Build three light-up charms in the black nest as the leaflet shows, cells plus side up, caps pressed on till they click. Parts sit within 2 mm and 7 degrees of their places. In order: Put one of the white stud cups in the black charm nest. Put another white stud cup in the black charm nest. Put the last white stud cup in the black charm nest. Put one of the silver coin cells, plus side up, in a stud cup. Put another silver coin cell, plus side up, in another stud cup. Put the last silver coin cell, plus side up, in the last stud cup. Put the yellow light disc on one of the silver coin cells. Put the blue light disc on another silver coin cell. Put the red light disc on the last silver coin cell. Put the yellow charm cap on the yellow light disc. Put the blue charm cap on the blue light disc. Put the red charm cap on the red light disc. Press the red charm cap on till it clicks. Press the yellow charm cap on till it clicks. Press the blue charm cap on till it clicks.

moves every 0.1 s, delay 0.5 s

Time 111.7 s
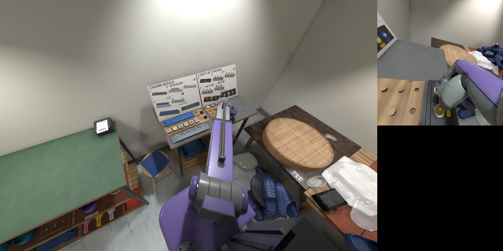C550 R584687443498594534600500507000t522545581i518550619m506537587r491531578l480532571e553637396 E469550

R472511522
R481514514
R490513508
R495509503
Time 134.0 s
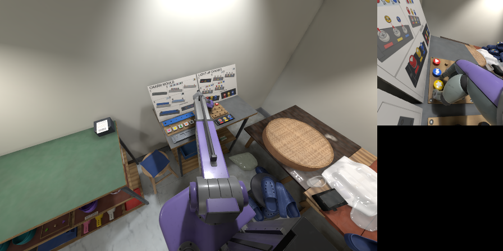C550 R545697471498594534600500507011t516534622i515585623m506536587r491532578l482533570e519646424 E469550

Rt500502500
hold
hold
Rt500502500
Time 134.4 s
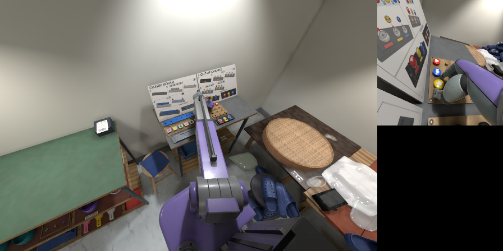C550 R545697471498594534600500507008t515537622i515585623m506536587r491532578l482533570e519647424 E469550

hold
Rt500503500
hold
Rt500503500
Rt500504499
Rt500502498i500497500
Rt500504497i500495500m500498496r500499497l501499498
Rt500503498r500499496l501499497
Rt500504499m500498496r500499496l501499496
Ri500497500m500498496r500499496l501499496
Rt500505499m500498496r500499496
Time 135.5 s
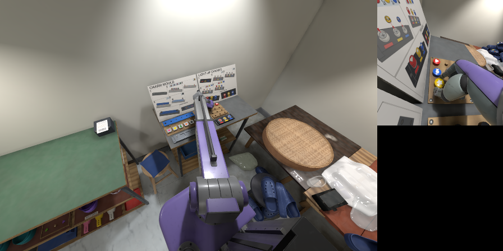C550 R545697471498594534600500507006t515540623i515585623m506537587r491532578l482533570e519646424 E469550

Ri500496501m500498496r500499496l501500498
Rm501498496
Rm501498496
R500497500r500500498
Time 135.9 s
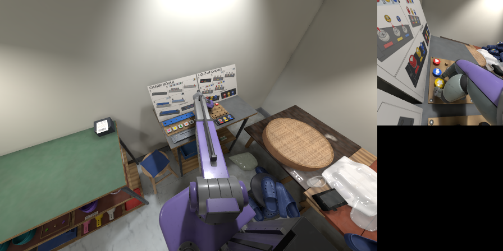C550 R545697471498594534600500507003t516541621i515582623m506536585r492531575l482532567e519647424 E469550

R500494500
R501489499
R501483498
R504479494
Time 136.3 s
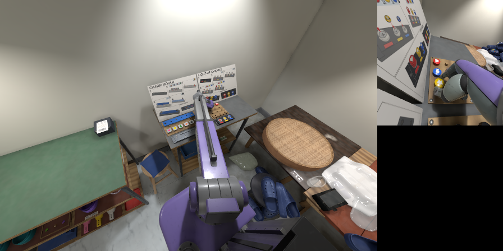C550 R545697471498594534600499507002t516541622i515582623m506535582r492530572l482531564e519647424 E469550

R509480488
R517485478
R525491468
R531496461t500507498m500499496l501500500
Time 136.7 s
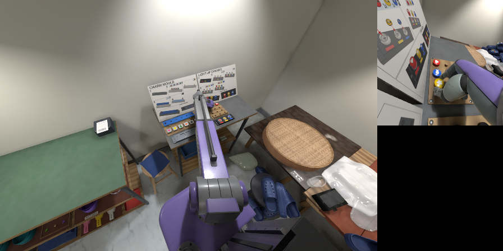C550 R545696471498594534600499507002t516541622i515581623m507535582r492530571l483531564e519645424 E469550

R535499456r500500498
R536500454
R536499453r500500498l501500500
R533500456500501500500m500499497
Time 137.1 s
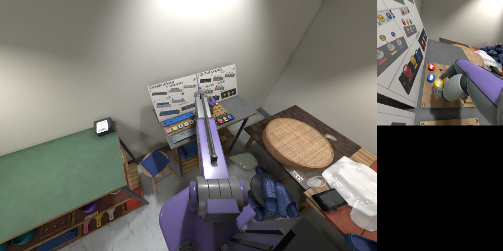C550 R548689467498594534600500507002t516541622i515581623m507534581r492530571l483531563e522639419 E469550

R530501461
R524502470
R517503479
R509504488
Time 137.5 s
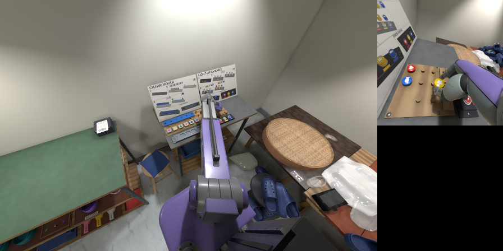C550 R561688451498594534600500507002t516541622i515581623m507535580r492530571l483531563e533638404 E469550

R504503494
R501502498
hold
hold
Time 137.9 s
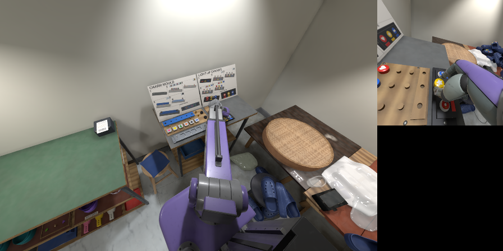C550 R572688437498594535600500506002t516541622i515581623m506534579r492530570l483531563e542638390 E469550

hold
R500503500
R500506500
R500508500
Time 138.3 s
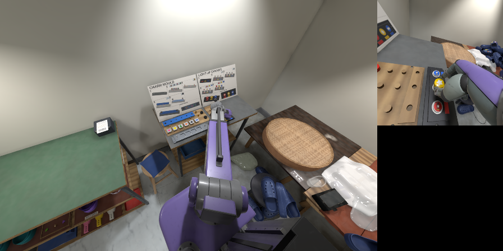C550 R574690434498594534600500506001t516541622i515581623m506534578r492530570l483531563e544639387 E469550

R500507500
R500504500
R500502500
hold
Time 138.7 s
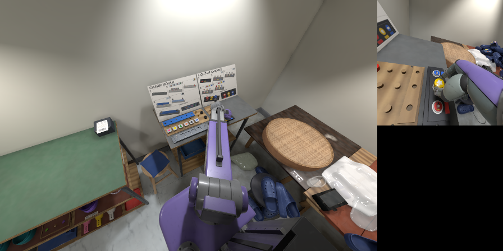C550 R574691434498594534600500506001t516541622i515581623m506534578r492530570l483531563e544640387 E469550

hold
hold
Rt499503499i500498500m500499499
Rt500499500i500499500m500500501r500500501l500500501
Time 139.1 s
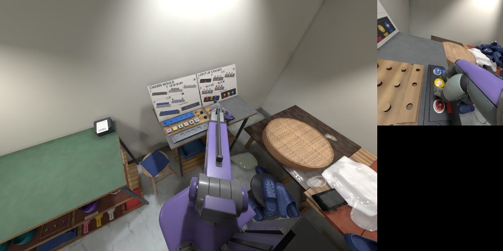C550 R574693434498594534600500506001t516541622i515581623m506534578r492530570l483531563e544642387 E469550

Ri500501500m501500500r500500501l500500501
Rm500500499r500500499l501500500
Rt500499500i500502500m500500499r500500499l500500499
Ri500502500
Rt500497500i500503500
Rt500495500i500503500m500500502r500500502l500501502
Rt499491500m500501505r499501503l500500504
Rt499489500m500501506l500500505
Rt499488500m500501505r499501503l500501505
Rt500489499i500499500m500501503r500501503l500501505
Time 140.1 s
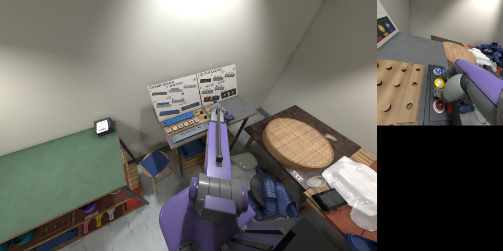C550 R574693434498594534600500506005t516539622i515583623m507535578r492530570l482531562e544642387 E469550

R500498499i500498500m500501503l500501502
R500496499i500498500r500500502l500501502
R500492500t500499500i500498500l500501502
R499488502i500498500
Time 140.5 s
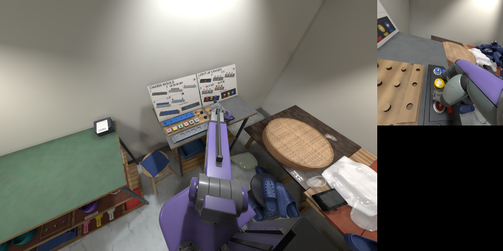C550 R574693434498594534600500506016t515529623i515586623m507535583r491531574l482531566e544642387 E469550

R497487506i500497500
R494489514i500497500
R489493525i500497500
R485496536i500497500
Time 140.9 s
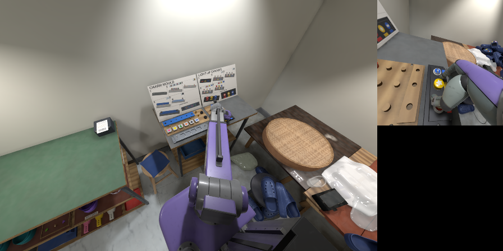C550 R574693434498594534600500506024t515521622i515584623m507536587r491531577l482532569e544642387 E469550

R481499544i500497500
R479499549i500497500
R478500551i500497500
R477499553i500497500
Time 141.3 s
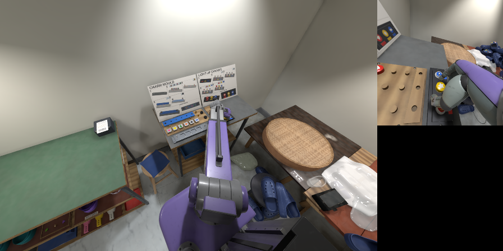C550 R573688437498594534600500506023t515521622i515581623m507536587r491531578l482532570e543639389 E469550

R479501549501499501500
R482503543
R486506532
R490509522501500500500
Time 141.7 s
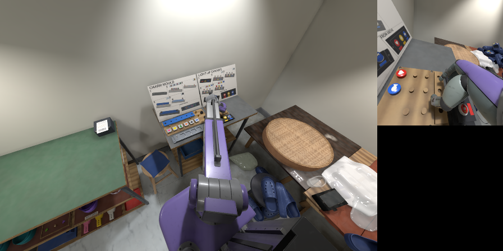C550 R566688454498594534600500506021t515521622i515577623m507536587r491531578l482532570e538638404 E469550

R495510511
R498508504
R500505500
hold
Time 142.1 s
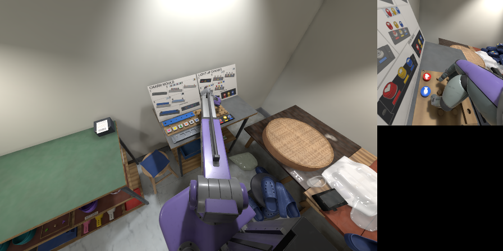C550 R558689472497594534600500507020t515521622i515575623m507536587r491531578l482532570e532639423 E469550

hold
hold
R500502499
R500506499
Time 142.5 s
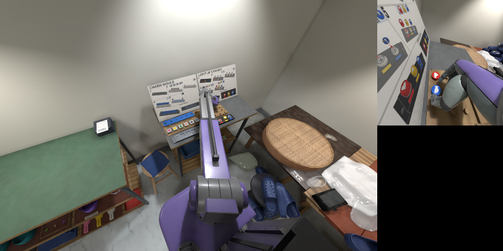C550 R556693476498594535600500506020t515521622i515575623m507536587r491531578l482532570e529643429 E469550

R500508500
R500507500
R500505500
R500503499
hold
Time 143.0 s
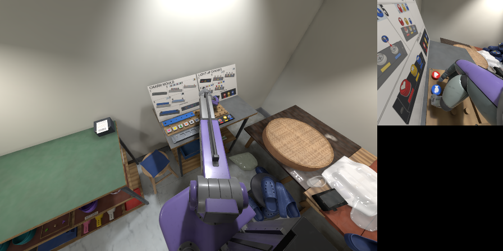C550 R556693476498594535600500507020t515521622i515575623m507536587r491531578l482532570e529643429 E469550

hold
Rt500502500i500498500
Rt500504500i500497500
hold
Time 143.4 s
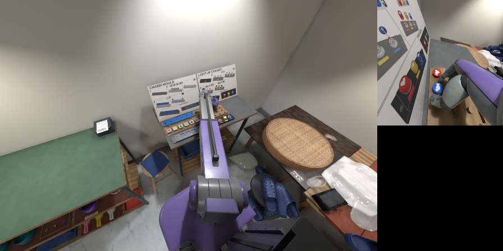C550 R556697476498594535600500507020t515521622i515575623m507536587r491531578l482532570e529646429 E469550

Rt500504500i500497500
Rt500504500
Rt500504500i500498500
Rt500504500i500497500
Rt500504500
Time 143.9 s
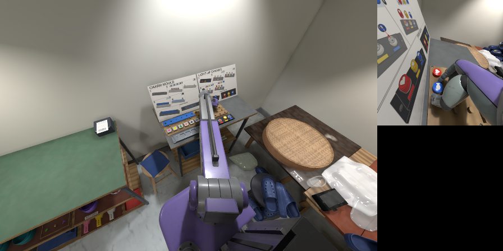C550 R556697476498594535600500507017t515523622i516573623m507536587r491531578l482532570e529647429 E469550

Rt500504500i500497500
Rt500502499i500499500m500500499
Rt500504498i500496499m500499496r500499496l501499497
Rm500498496
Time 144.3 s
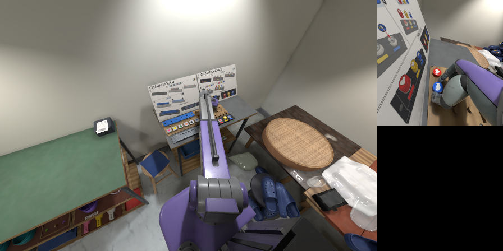C550 R556697476498594535600500507011t515527622i516570623m507536587r491531578l482532570e529647429 E469550

Rt500506499i500494499m500498496r500499496l502499496
Rm500498496r500499496l502500496
Rm500498496r500499496
Rm500499496r500499496l501500497
hold
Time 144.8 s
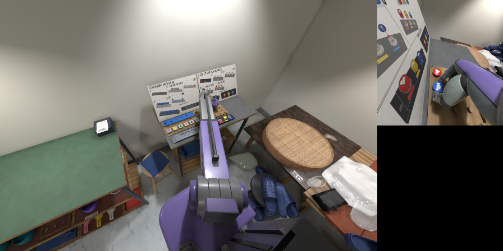C550 R556697476498594535600500507009t515529622i515570623m507536585r491531576l482532569e529647429 E469550

Rm500500497r500500497
R500496499
R500492499
R501485498
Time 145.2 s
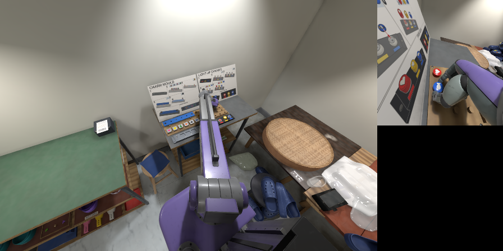C550 R556697476498594535600500507007t515530622i515569623m507533580r492530572l483531563e529647429 E469550

R503479496
R508479490
R515483483
R523490473
R530494465
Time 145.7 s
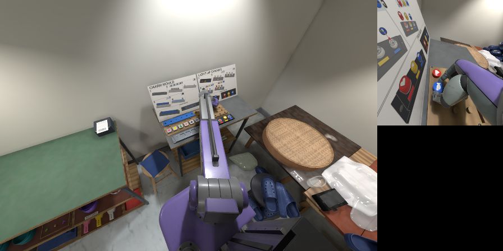C550 R556695476498594535600500507007t515530622i515569623m507533577r492530570l483531562e529646429 E469550

R536498457
R539499454
R540499453
R538499455
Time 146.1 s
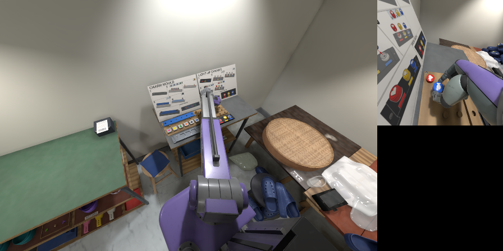C550 R560689472498594535600500507007t515530622i515569623m507533577r492530570l483531562e532640426 E469550

R535501459
R529502467
R521503476
R513504484
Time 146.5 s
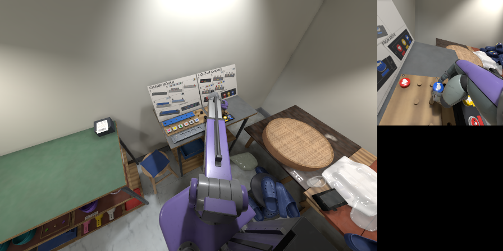C550 R573688457497594535600500507007t515530622i515569623m507533577r492530570l483531562e542638411 E469550

R506504492
hold
R500501500
R500500500
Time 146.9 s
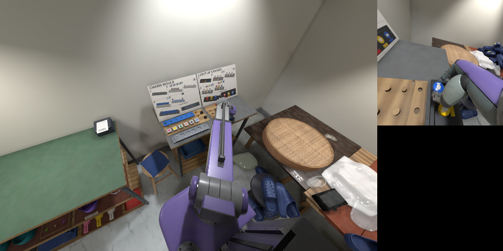C550 R586688442497594535600500507007t515530622i515569623m507533577r492530570l483531562e553639396 E469550

hold
hold
R499502499
R498505499
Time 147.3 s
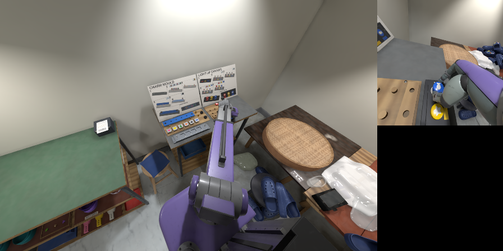C550 R588690440497594535600500507007t515530622i515569623m507533577r492530570l483531562e556640393 E469550

R497507499
R497506499
R498504499
R499503499
hold
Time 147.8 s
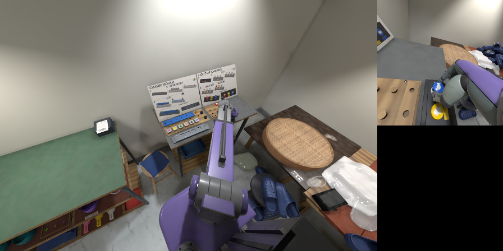C550 R588691440498594535600500507007t515530622i515569623m507533577r492530570l483531562e556640393 E469550

hold
hold
R500498500
R500496500t499505498r500500498
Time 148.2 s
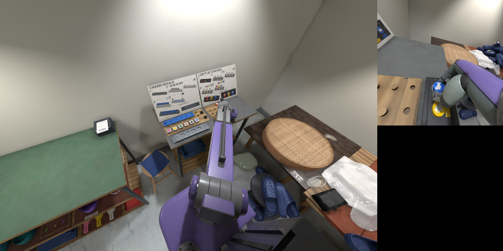C550 R588693439498594535600500507007t515530622i515569623m507533577r492530570l483531562e555642393 E469550

R502496500
R503497501
R503498501
hold
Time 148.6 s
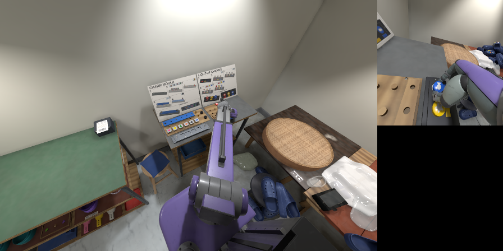C550 R588693439498594535600500507007t515530622i515569623m507533577r492530570l483531562e555642393 E469550

hold
hold
R500501500
R500503500
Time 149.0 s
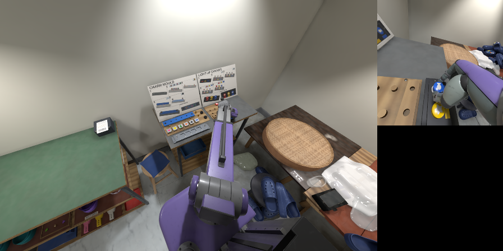C550 R588692440498594535600500507007t514530622i515569623m507533577r492530570l483531562e556641393 E469550

R499504500
R499503500
R500502500
hold
R500500499
Rt501505499
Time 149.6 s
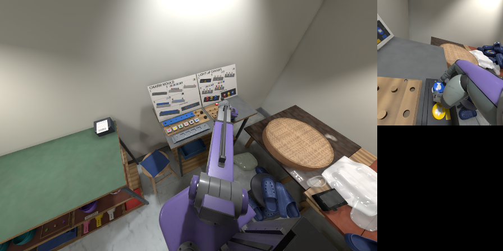C550 R588692440498594535600500507007t514530622i515569623m507533577r492530570l483531562e556642393 E469550

hold
hold
Rt501503500i501497500r500500499
Rt499500500i500501500r500500499
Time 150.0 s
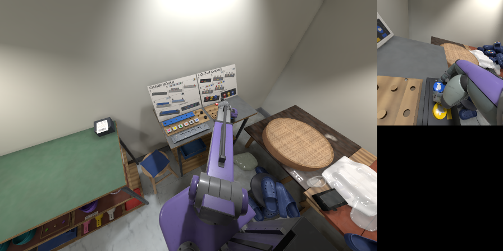C550 R588693440498594535600500507007t514530621i515569623m507533577r492530570l483531562e556643393 E469550

Rt500499500r499500500
Rr499500500
Rt500499500i500501500r500500499
Rt500498500r500500499
Rt500496500i500504500
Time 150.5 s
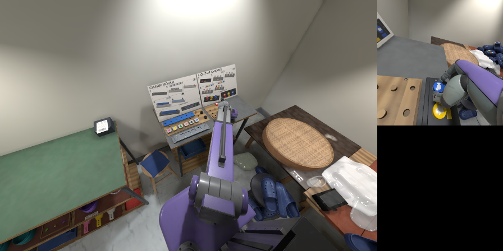C550 R588693440498594535600500507007t514529622i515570623m507533577r492530570l483531562e556643393 E469550

Rt500496500m500500501r500500501l500500501
Rt501494500m500501503r500501503l500500502
Rm500502505r500500504l499501504
Rm499503505r500500504l499502504
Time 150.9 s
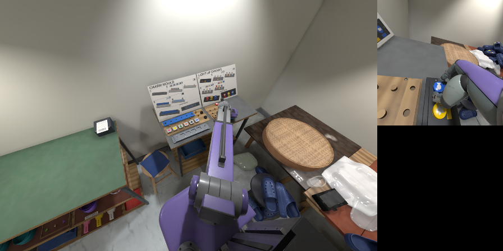C550 R588693440498594535600500507009t514528622i515571623m507533577r492530570l483531562e556643393 E469550

Rm499501503r499501503l499501504
R500498500m500501503r499501503l500501505
R500496500
R500492500m500501503r500501502
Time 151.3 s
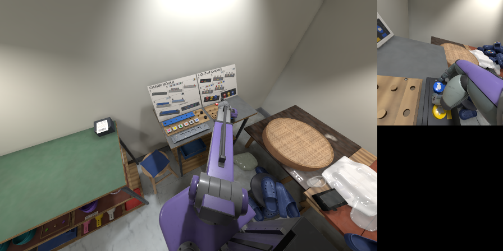C550 R588693440498594535600500507016t514523622i515574623m507534578r492530572l483531563e556643393 E469550

R499488501
R496486506
R492488514m500500502
R487492525
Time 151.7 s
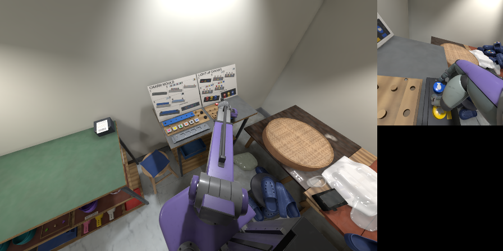C550 R588693440498594535600500507019t515521622i515575623m506536583r491531577l482532569e556643393 E469550

R483497535
R478499544
R476499549
R474499552
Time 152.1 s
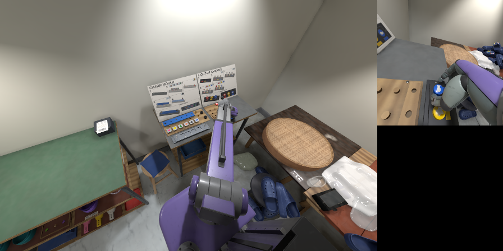C550 R588689441498594535600500507020t515521622i515575623m506536585r491532578l482533570e555640394 E469550

R474499551
R475501548
R478503542
R484506531
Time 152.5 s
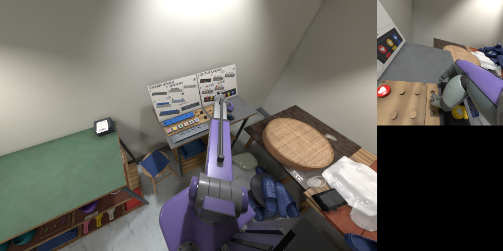C550 R581688455498594534600500506020t515521622i515575623m506536587r491532578l482533570e551638406 E469550

R489509521
R494510512
R498508505
hold
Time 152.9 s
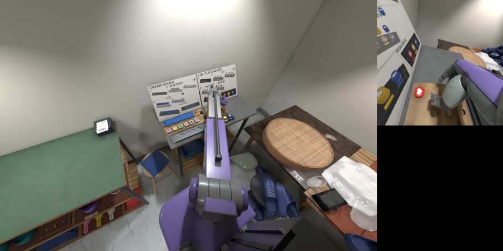C550 R571689474498594534600500506020t515521622i515575623m506536587r491532578l482533570e543639425 E469550

hold
hold
hold
R500500499
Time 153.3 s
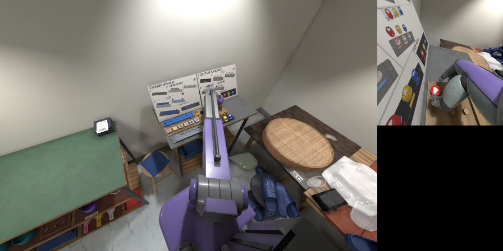C550 R567692482498594534600500506020t515521622i515575623m506536587r491532578l482533570e539642434 E469550

hold
R500500498
hold
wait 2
R500503499
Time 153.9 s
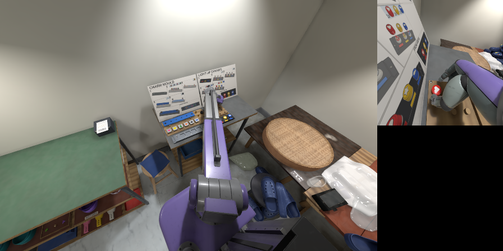C550 R567693482498594535600500507020t515521622i515575623m506536587r491532578l482533570e539643434 E469550

R500506499
R500508500
R500507500
R500505499
